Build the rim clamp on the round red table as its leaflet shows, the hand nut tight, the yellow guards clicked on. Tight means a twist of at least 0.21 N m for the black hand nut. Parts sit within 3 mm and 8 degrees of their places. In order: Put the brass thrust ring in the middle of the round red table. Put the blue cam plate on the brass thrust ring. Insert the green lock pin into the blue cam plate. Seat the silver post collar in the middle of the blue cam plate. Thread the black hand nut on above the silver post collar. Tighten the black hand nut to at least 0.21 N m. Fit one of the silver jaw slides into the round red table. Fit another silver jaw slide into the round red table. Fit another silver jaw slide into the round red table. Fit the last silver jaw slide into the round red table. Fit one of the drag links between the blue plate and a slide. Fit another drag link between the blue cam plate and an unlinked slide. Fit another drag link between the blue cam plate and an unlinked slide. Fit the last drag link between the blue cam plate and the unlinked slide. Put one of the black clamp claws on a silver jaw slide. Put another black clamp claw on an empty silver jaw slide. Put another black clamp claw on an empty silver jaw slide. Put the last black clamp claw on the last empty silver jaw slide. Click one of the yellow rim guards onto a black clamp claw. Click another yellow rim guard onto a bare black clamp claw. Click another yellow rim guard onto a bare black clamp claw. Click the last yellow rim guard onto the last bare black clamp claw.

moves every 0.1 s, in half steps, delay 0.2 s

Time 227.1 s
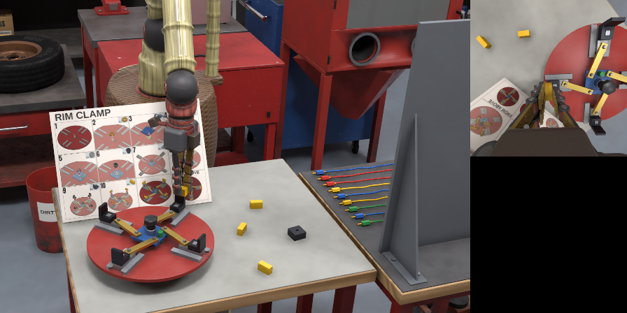C528 R475728631500600499457499410014e462583704

R498518501
R499516503
R499518503
R498520501
hold
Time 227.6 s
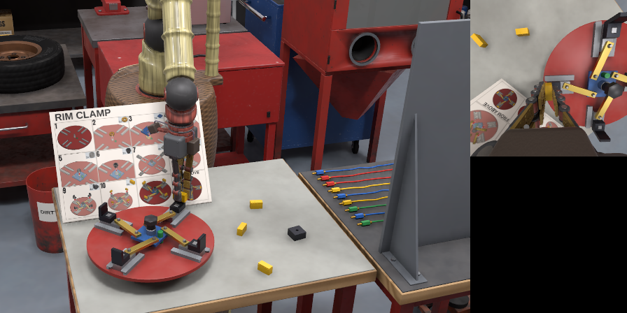C528 R474732632500600499457499410014e463585702

R498518501
R499506503
R499494503
R499492503
hold
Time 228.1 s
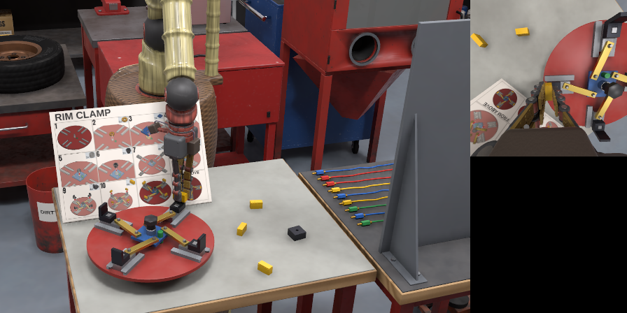C528 R474732631499600500457499410014e463586701

R499490503
hold
R499494503
hold
hold
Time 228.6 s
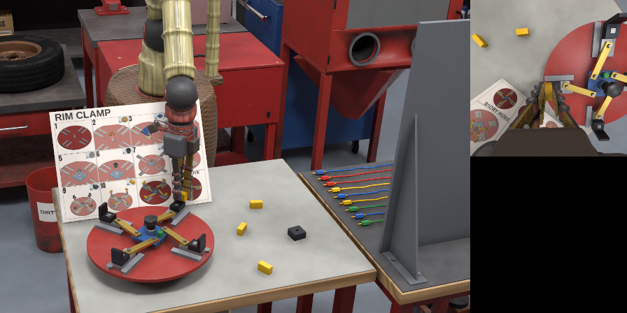C528 R474731631500600499457499410014e463585702

R499500503
R499502503500500500510
hold
hold
hold
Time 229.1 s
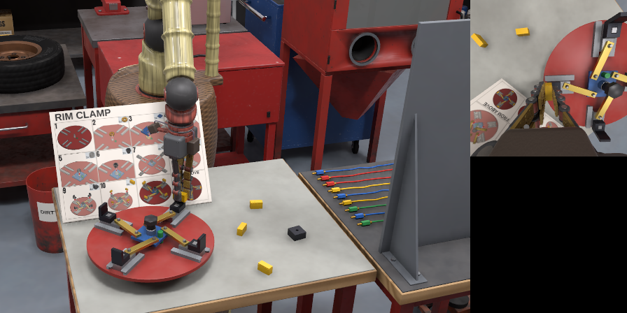C528 R474732632500600500457499410014e463585702

hold
hold
hold
hold
hold
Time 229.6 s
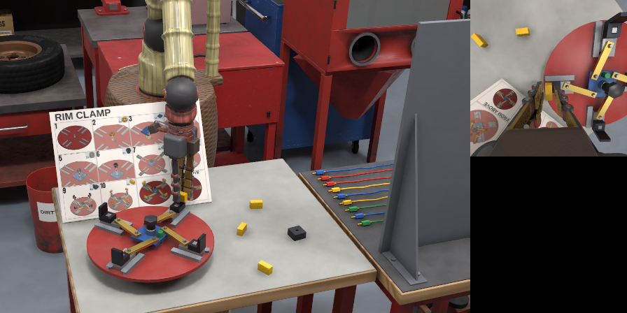C528 R474732632500600499457499410024e463585702

hold
hold
hold
R499496503
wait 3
R501472502
R505450504500498500507
R522448514499492498500
R543466532500486500500
R572494546500478500500
R596518556500470500500
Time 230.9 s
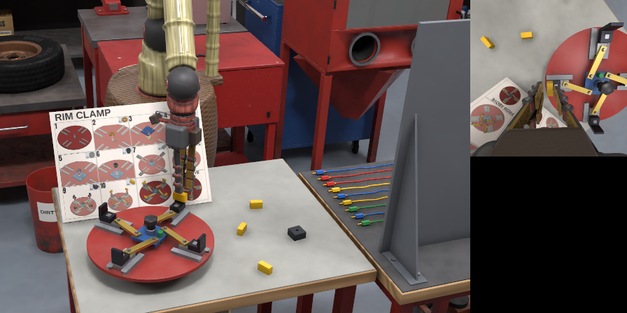C528 R477725633500600499459499409024e463581707

R604536562500466500500
R604542565502464499500
R601546565502464499500
R598546564501466497500
R592548561501468497500
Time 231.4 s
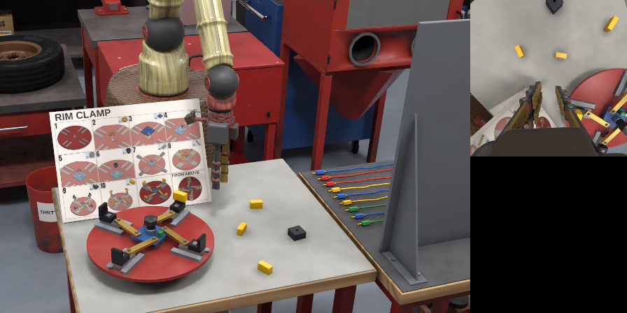C528 R502730647499600499485499401031e475581712

R584546554501472497500
R560542539501480497500
R533536524501488497500
R511520509501494497500
R499504503
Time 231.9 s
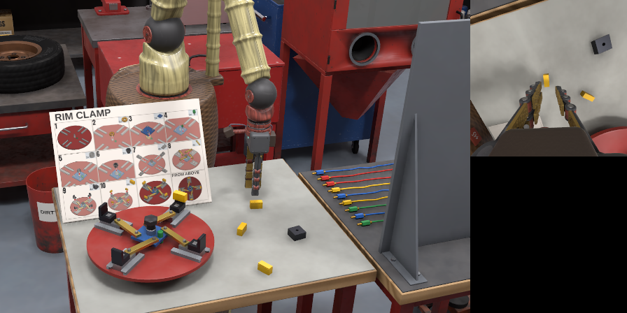C528 R526743662499600499512499401031e490588712

hold
hold
R498516501
R497536499
R496542501
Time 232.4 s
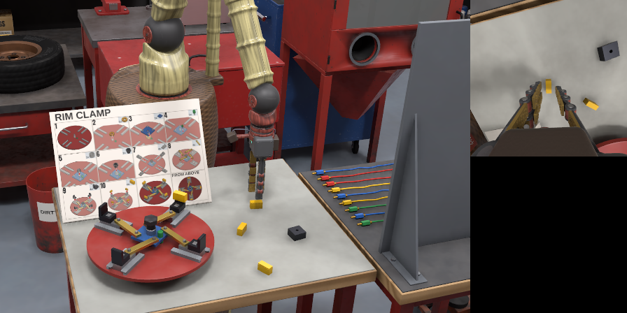C528 R527746663500600499515499401031e492590711

R496534501497500499500
R497518502
hold
hold
R497496499500500500476
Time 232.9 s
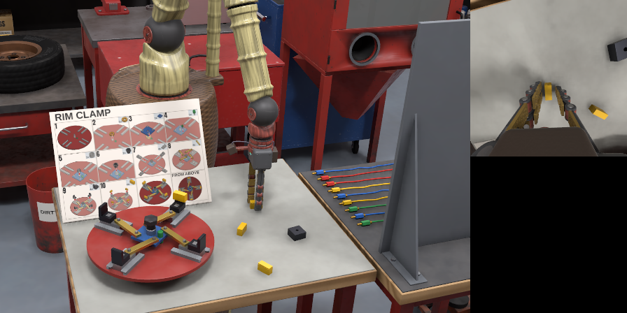C528 R527756663500600499515499401031e495596707

hold
hold
hold
hold
hold
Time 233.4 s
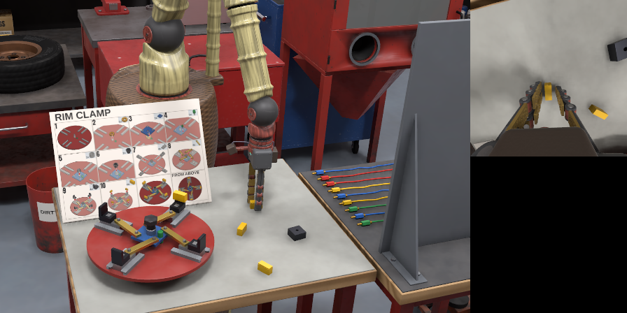C528 R527755663500600499515499401031e495596707

hold
hold
hold
hold
hold
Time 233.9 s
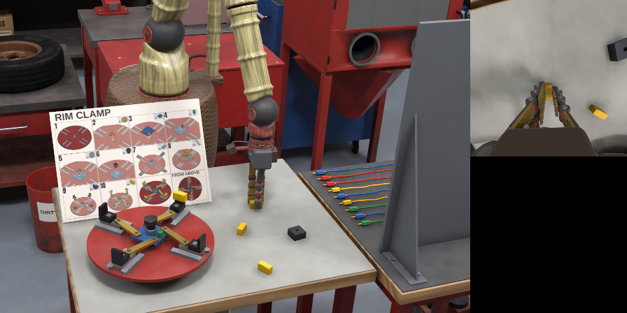C528 R527755663500600499515499401014e495596707

hold
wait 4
R492476496500502500500
R485456488500504500500
R467442465502506499500
R447440442502510499500
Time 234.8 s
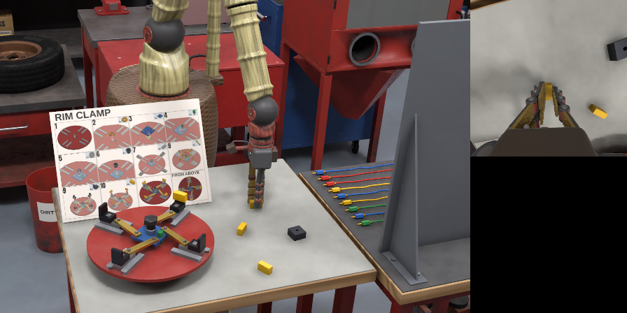C528 R527754662500600499514499401014e494595708

R431446426500514500500
R425456418498514501500
R423464414501514502500
R422466413501516502500
R420468414498518501500
